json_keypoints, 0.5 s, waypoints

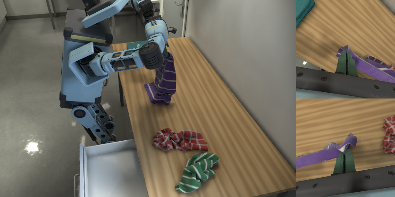R 458 -113 1167, 31 0 -95, 2 -100 1, 3. L 451 145 1172, 31 2 -95, 38 -92 10, 2. Base. Camera 99 -1362 1893, 15 75 -64, 98 -20 0
{"right": {"points": [420.5, -112.9, 1280.6, 457.7, -101.5, 1166.6, 458.2, -124.3, 1166.7]}, "left": {"points": [413.1, 142.4, 1285.7, 455.0, 135.1, 1172.9, 446.6, 155.2, 1170.6]}, "base": [0.0, 0.0, 0.000]}

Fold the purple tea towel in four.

{"right": {"points": [431.4, -114.3, 1269.0, 470.8, -105.7, 1155.6, 471.0, -125.7, 1155.9]}, "left": {"points": [422.9, 145.3, 1274.4, 465.8, 139.8, 1162.0, 458.2, 158.2, 1160.0]}, "base": [0.0, -0.1, 0.000]}
